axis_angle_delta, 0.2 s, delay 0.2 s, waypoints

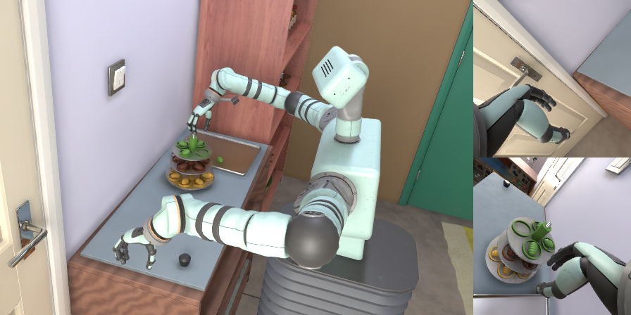R 551 -310 169, 0 1 -100, 57 82 1, 36, tips 13 15 105, 18 63 106, 3 64 105. L 440 420 197, 0 0 -100, -100 3 0, 45, tips 13 -10 105, 18 -68 106, 3 -68 106. Base. Camera 94 1142 948, 18 -85 -50, -95 -27 12

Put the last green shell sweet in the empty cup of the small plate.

right position: -5.1 -5.1 -5.5; rotation: -0.01 0.03 -1.00 15.6; gripper: 3.5; thumb: 0.0 -0.1 0.0; index: 0.0 0.0 0.0; middle: 0.0 0.0 0.0
left position: 0.0 0.0 0.0; gripper: 4.6; thumb: 0.0 0.0 0.0; index: 0.0 0.0 0.0; middle: 0.0 0.0 0.0
base: 0.0 0.0 0.0
